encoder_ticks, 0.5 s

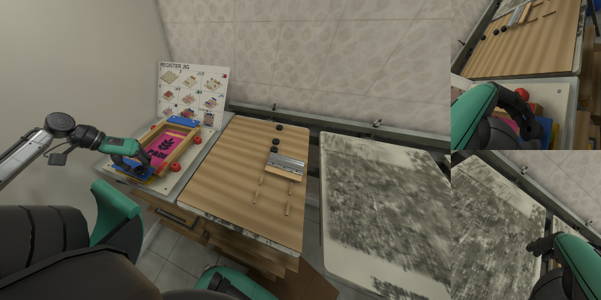R joints 11 42 17 127 43 -94 14, 443 -333 955, 2 -2 -100, 100 -1 2, 96, tips 15 -12 123, 21 106 124, 4 106 125, -13 107 122, -28 104 102. L joints 125 136 -110 117 104 -81 -61, 240 505 888, -1 0 -100, -72 69 0, 23, tips 16 -27 124, 23 -66 125, 6 -64 124, -10 -43 55, -22 -42 50. Torso joints 229. Base. Head 30 38. Camera 120 71 1285, 60 38 -71, 50 -87 -5
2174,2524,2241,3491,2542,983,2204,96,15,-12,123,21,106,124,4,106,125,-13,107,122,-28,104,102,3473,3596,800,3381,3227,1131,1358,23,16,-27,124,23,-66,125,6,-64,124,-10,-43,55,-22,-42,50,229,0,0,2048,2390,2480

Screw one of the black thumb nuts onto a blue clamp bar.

2175,2523,2241,3491,2542,982,2204,96,15,-12,123,21,106,124,4,106,125,-13,107,122,-28,104,102,3472,3597,783,3376,3220,1145,1348,8,19,-62,109,21,-46,117,5,-48,117,-11,-42,56,-22,-42,51,229,0,0,2048,2391,2480
